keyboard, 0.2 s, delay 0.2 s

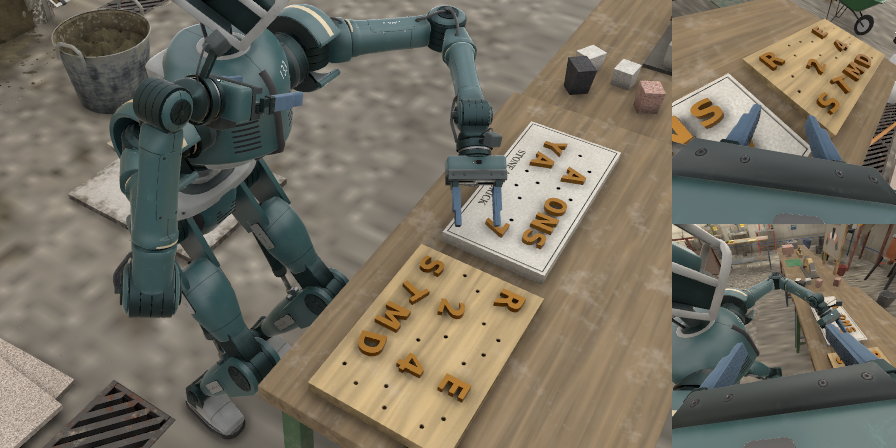R -106 646 975, 57 38 73, 81 -13 -56, 110. L 273 970 1032, 1 57 -82, -100 1 0, 62. Base. Camera 1020, 0 69 72, 100 -1 0

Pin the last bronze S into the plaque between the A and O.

L> a34 f1 s26 e1
